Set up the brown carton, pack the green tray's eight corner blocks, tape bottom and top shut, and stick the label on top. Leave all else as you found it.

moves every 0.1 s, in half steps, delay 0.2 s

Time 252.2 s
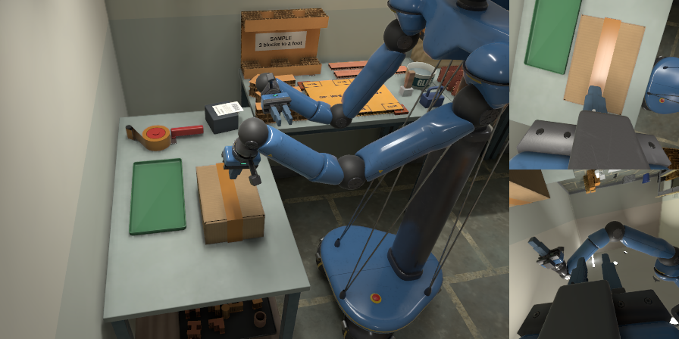C541 R530693535527507404596500527028e587721589 L489702478476591533595516527000e571688470

hold
hold
hold
R495506506507508512500 L496500503501500498500
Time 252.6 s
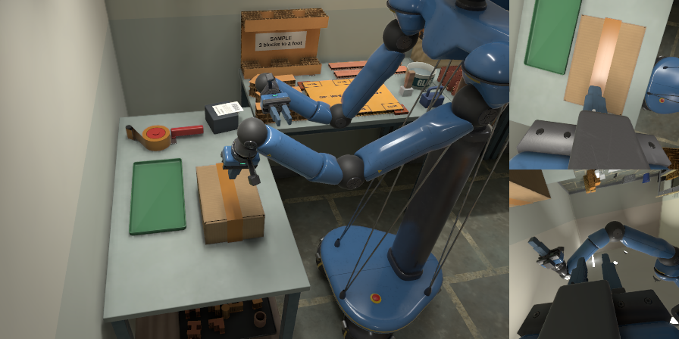C541 R529693535527507404596500527028e587721589 L488702478476591533595516526000e571688470

R488516514515518523500 L491502505
R487518518516520526500 L494500504501498498500
R486516520516520526500
R486516520518520527500
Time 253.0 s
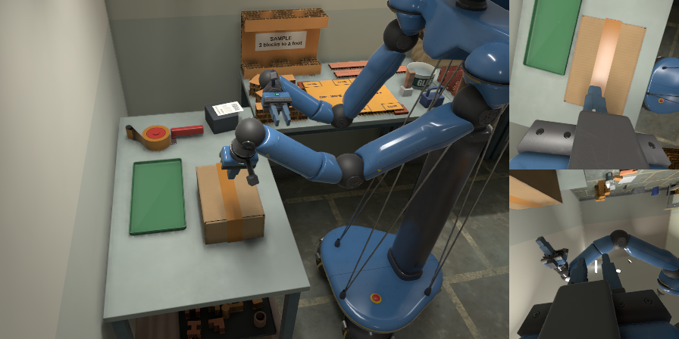C541 R527696537515518403598511518028e589722590 L487703479477591534595514527000e570687470

R487518518520518528500 L500500500
R486518520521518526500
R485518522521518526500
R485518522521516526500
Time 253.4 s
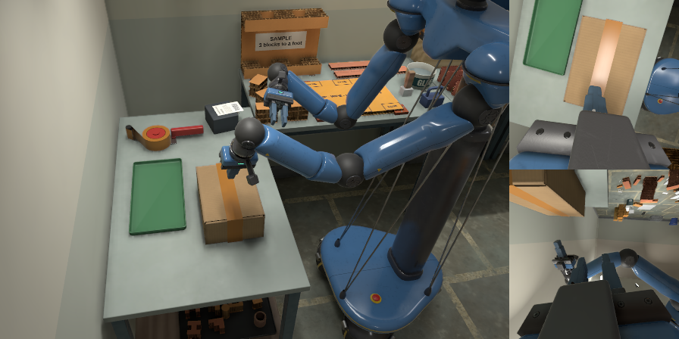C541 R524700542496533406595530506028e593724590 L487703479477591534595514527000e570687470

R485516522523514525500
R484518523523514525500
R484518523524514523500
R485518526526514524500
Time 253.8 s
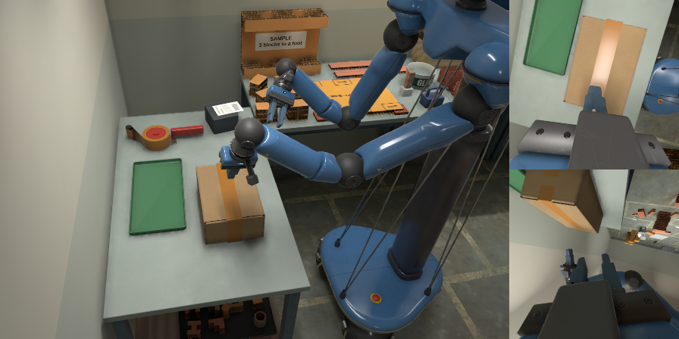C541 R520704547477546414588547502028e597725590 L487703479477591534595514527000e570687470

R485518526527514522500
R485520526528512520500
R484518528530510521500
R485518531531510519500
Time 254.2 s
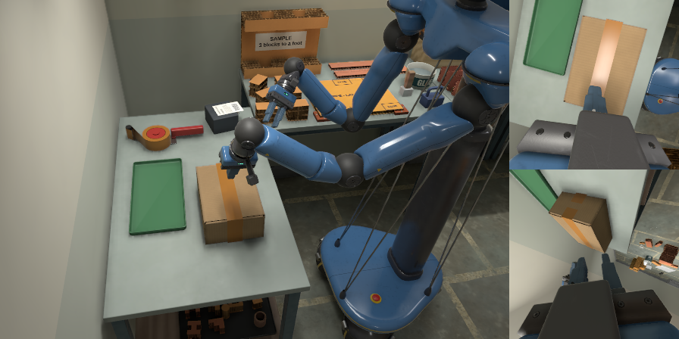C541 R517709553460557428579561505028e601726589 L487703479477591534595514527000e570687470

R485518531531508519500
R486518529531506518500
R487520531532506516500
R487520531533506514500
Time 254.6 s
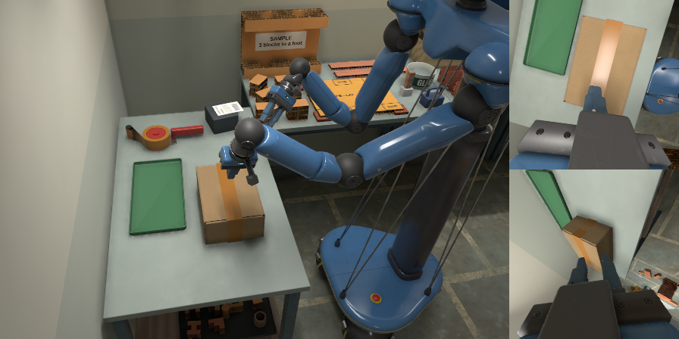C541 R513713559447566446570570516028e604727588 L487703479477591534595514527000e570687470

R487518531534506512500
R487518531537504511500
R488518530538502510500
R488518530536502509500
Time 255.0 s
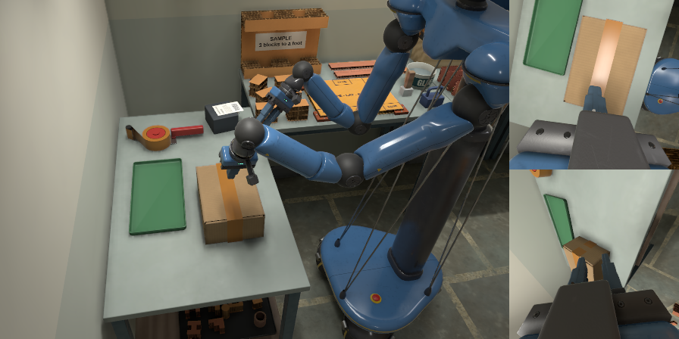C541 R510717567439572466564570533028e606728587 L487703479477591534595514527000e570687470

R487518531537502507500
R489516532538500505500
R490514531536500504500
R490516529537500502500
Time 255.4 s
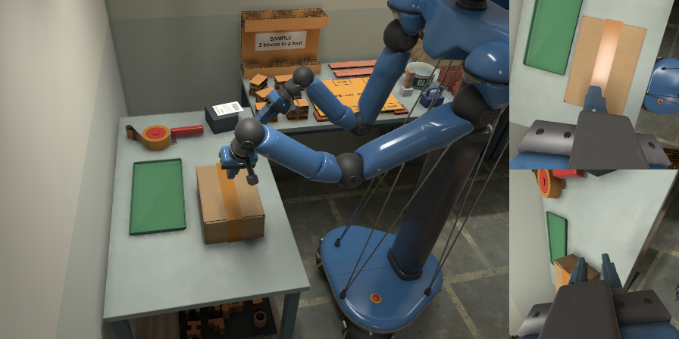C541 R507721574435575488560561551028e607728586 L487703479477591534595514527000e570687470

R490516531538500501500
R490514529537498498500
R490514529537498498500
R490514529537498498500
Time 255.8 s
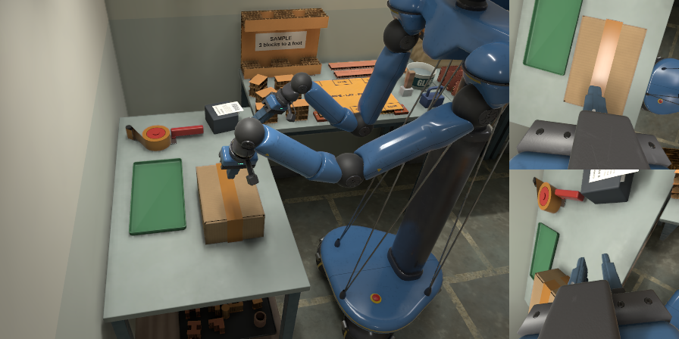C541 R505725580434575508560545567028e607728585 L487703479477591534595514527000e570687470

R491512527538498496500
R492510525537498493500
R491512527537498493500
R494512526535496493500
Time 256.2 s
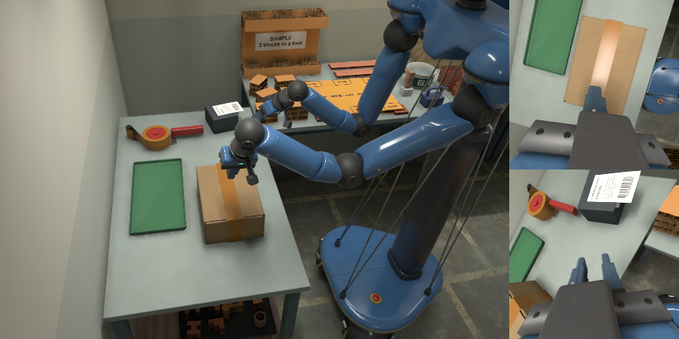C541 R503728586436572528559522578028e607728584 L487703479477591534595514527000e570687470

R494512526536496491500
R494510526537498489500
R493510523535498488500
R494508522535498488500
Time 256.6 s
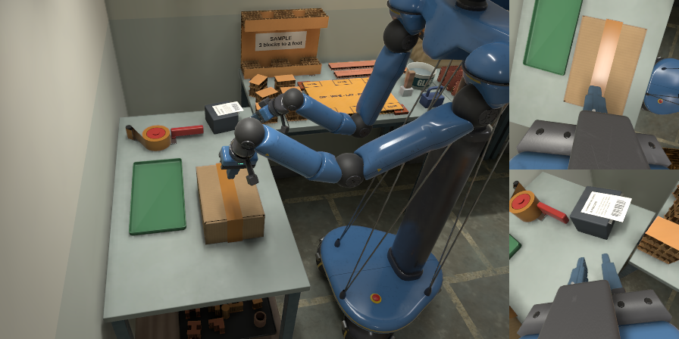C541 R501730592440566546558495581028e606727583 L487703479477591534595514527000e570687470

R494508522535498488500
R494508522534496485500
R496508522534496485500
R496508522534498485500
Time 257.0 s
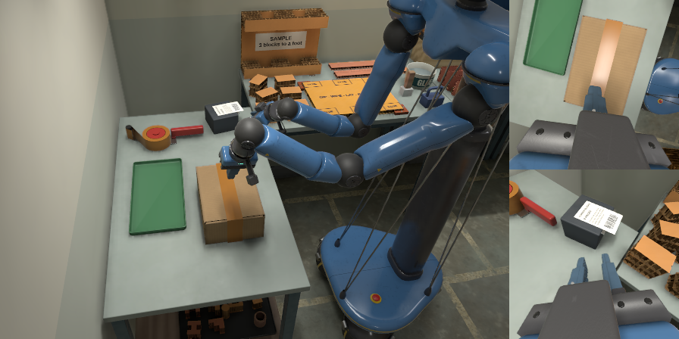C541 R500733597445557561554468578028e604727581 L487703479477591534595514527000e570687470

R494506522534498485500
R495506520533498483500
R495508520533498483500
R495506520533498483500
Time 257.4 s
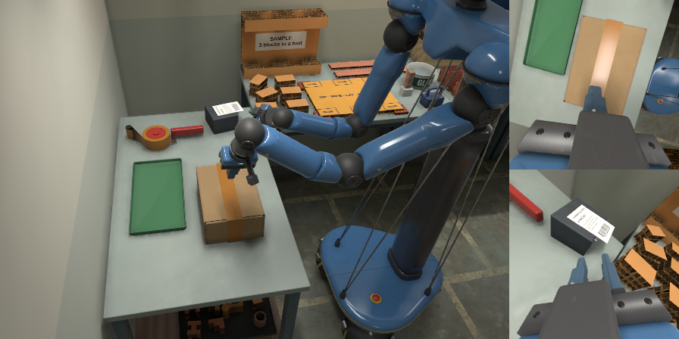C541 R498734602450546574547443567028e602726581 L487703479477591534595514527000e570687470

R496506518531498482500
R494506517531498482500
R494504517532498480500
R494504517530498479500
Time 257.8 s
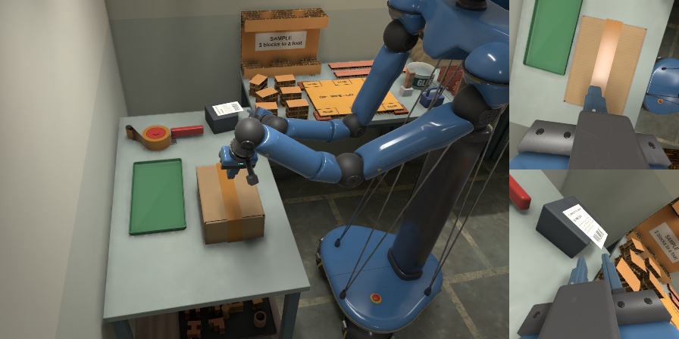C541 R497736606455532583537422550028e600726580 L487703479477591534595514527000e570687470

R496506518530500479500
R496506518532500480500
R495504515530498479500
R495504515528498478500
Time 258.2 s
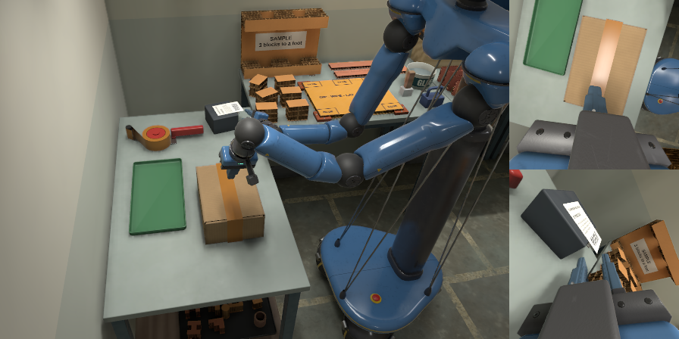C541 R496737610458518589522407530028e597725580 L487703479477591534595514527000e570687470

R495506515530500479500
R495506515531500477500
R494504513527498477500
R496502509515498487500
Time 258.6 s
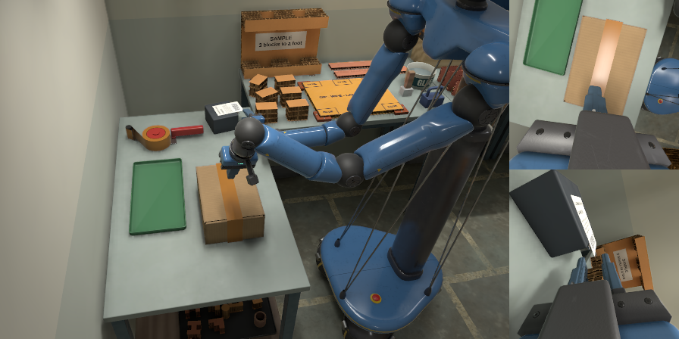C541 R494738613460504591506400507028e595724580 L487703479477591534595514527000e570687470

hold
hold
hold
R490500524500502500500
R481500548
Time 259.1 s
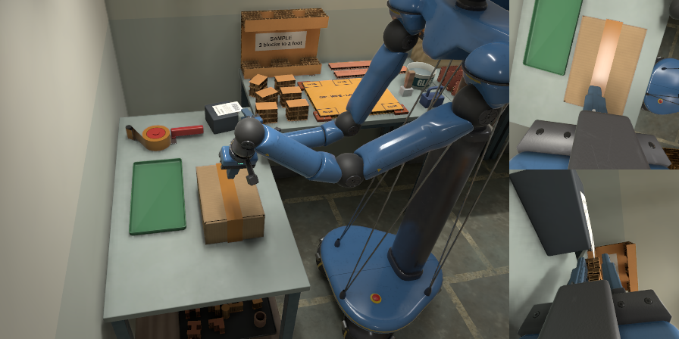C541 R494739614459500591500400500028e594724580 L487703479477591534595514527000e570687470

R482500547
R485500535
R489498528
R490498524
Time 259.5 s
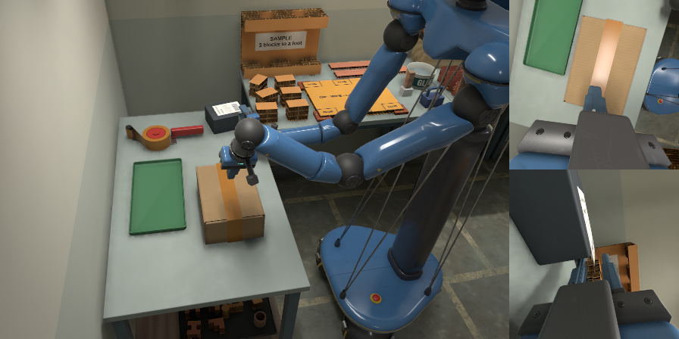C541 R490739623460500592500400500028e591723582 L487703479477591534595514527000e570687470

R496500513
R498500504
hold
R500498500500500500495
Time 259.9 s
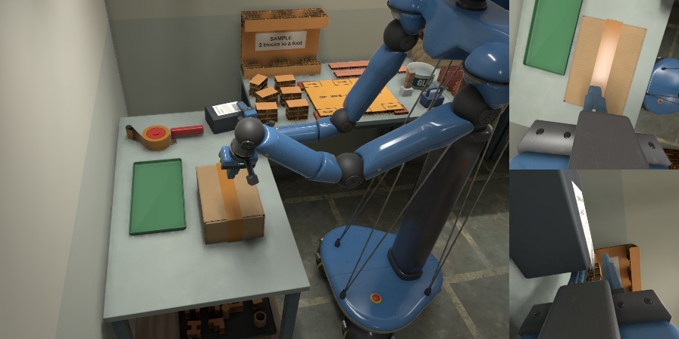C541 R488739627460500592500400500028e590722583 L487703479477591534595514527000e570687470

hold
hold
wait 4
R502500501500500500495
hold
